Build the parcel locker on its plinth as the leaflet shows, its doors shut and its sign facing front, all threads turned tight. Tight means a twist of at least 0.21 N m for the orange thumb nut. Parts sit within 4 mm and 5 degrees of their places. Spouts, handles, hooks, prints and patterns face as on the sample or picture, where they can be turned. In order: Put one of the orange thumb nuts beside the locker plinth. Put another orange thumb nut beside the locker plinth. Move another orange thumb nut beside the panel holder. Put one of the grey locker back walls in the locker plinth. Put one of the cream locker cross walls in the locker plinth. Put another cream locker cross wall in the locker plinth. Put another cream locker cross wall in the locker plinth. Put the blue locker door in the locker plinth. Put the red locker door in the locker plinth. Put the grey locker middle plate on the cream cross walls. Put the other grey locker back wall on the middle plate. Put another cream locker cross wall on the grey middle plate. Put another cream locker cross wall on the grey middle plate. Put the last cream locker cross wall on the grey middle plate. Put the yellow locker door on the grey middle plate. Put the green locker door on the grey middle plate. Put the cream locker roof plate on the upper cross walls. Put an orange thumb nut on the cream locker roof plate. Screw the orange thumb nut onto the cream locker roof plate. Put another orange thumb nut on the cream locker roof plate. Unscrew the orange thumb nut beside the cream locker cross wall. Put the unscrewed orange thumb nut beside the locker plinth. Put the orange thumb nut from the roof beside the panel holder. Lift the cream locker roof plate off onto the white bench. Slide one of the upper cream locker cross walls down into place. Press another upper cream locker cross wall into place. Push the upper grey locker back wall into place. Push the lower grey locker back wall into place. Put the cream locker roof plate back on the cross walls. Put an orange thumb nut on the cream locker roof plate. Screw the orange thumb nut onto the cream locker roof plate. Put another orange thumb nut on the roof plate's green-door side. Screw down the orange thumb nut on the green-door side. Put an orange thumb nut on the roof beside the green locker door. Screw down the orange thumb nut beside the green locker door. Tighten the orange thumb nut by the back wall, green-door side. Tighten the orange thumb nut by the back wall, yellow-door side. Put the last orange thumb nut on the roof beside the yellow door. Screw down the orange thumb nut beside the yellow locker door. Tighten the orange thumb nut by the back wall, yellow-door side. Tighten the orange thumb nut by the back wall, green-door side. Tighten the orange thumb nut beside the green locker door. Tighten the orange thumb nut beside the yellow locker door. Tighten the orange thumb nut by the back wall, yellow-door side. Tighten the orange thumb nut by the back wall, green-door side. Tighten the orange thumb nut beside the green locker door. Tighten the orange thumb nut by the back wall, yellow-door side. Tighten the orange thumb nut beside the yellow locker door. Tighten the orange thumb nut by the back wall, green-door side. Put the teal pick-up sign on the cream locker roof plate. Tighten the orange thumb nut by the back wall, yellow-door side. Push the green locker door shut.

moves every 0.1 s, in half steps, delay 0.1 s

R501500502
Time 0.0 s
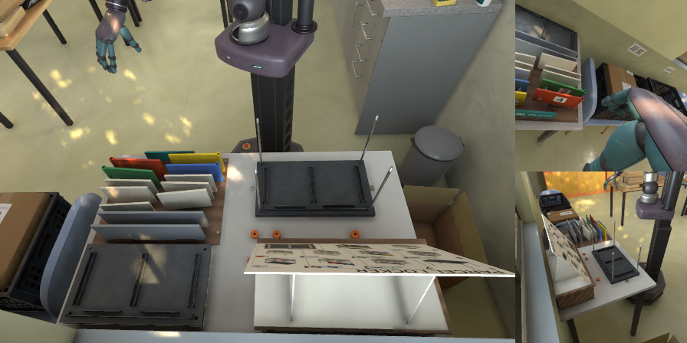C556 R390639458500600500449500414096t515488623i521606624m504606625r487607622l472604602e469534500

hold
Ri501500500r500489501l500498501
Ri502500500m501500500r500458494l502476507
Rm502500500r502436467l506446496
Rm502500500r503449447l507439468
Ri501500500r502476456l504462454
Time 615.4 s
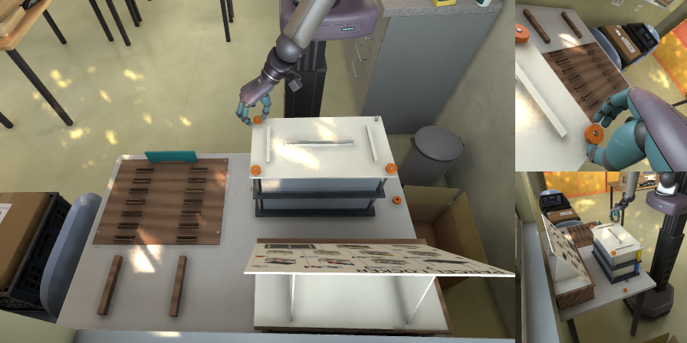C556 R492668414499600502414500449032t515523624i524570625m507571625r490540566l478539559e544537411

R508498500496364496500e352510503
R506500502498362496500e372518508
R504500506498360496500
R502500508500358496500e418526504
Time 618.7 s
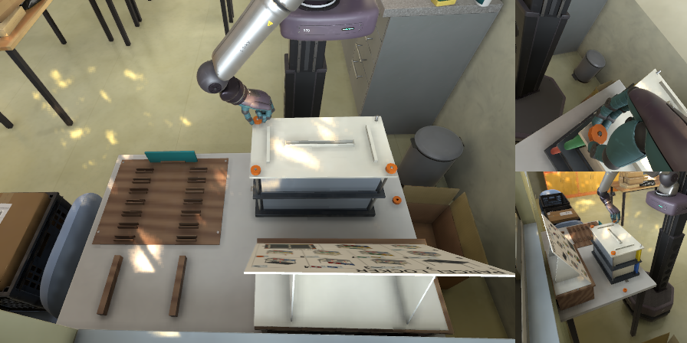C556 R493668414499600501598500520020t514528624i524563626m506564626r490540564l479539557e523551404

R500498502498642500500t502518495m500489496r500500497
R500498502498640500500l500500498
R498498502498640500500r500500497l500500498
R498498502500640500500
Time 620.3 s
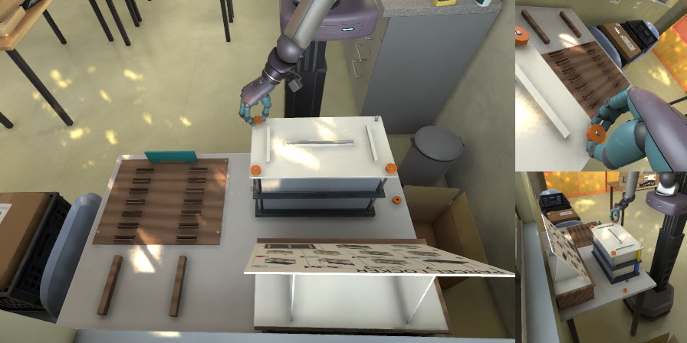C556 R492669415500600501401500487019t517528624i525562625m506561625r490543556l478542551e565542412

R502500498498618500500e676658507
R500498498500626502500
R498498500502634502500t500517495i497489496m500491496
R498500502502638500500
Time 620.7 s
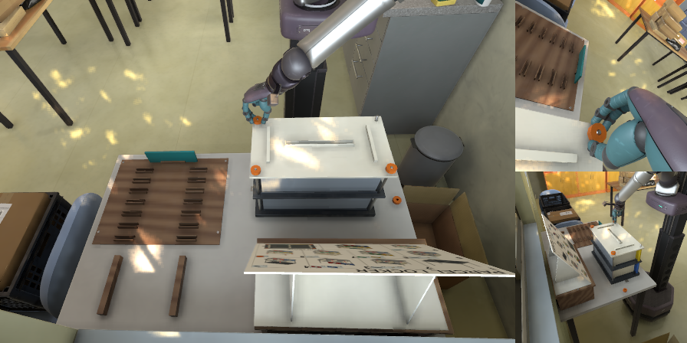C556 R493669414501600499416501555019t515529624i525563626m506563625r490543556l478542551e588566411

R498500502502640500500
R498500502502642498500
R498500502502642498500
R498498504500642498500e369516448
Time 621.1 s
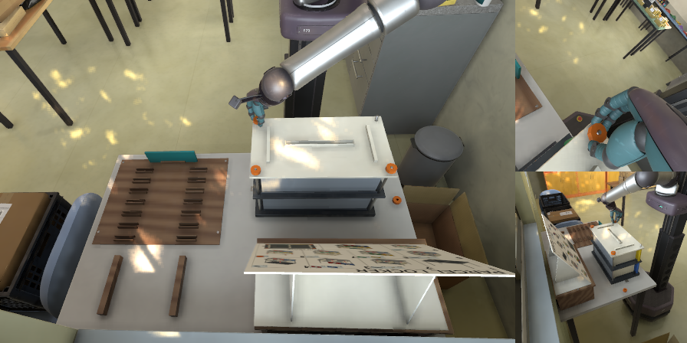C556 R493669414499600499482500598019t515529624i525563625m506563625r490543556l478542551e574574402

R498498504500640498500
R498498504500632498500
R498498502500594498500
R500498502500552498500
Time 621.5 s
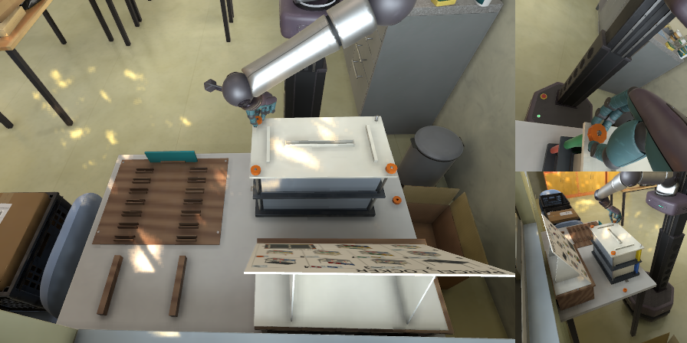C556 R493669414499600500551500586019t514529624i525562625m506563625r490543556l478542551e558574397

R500498502
hold
hold
Rt502514496i498492498m500493497
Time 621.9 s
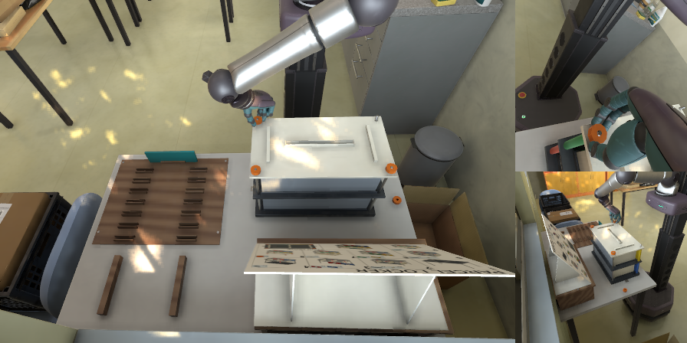C556 R493669414500600500569500572019t514529624i525562625m506563625r490543556l478542551e552574396

Rt501505499i499497499m500497499
Rt500499500i500501500m500501500
Rt500497500i500503500m500503500
Rt500495500i500505500m500505500
Rt501493500i500509500m500508500r500498504l501498502
Rt501496500i499507500l500499503
Ri499504500m501504500r500498507l500498506
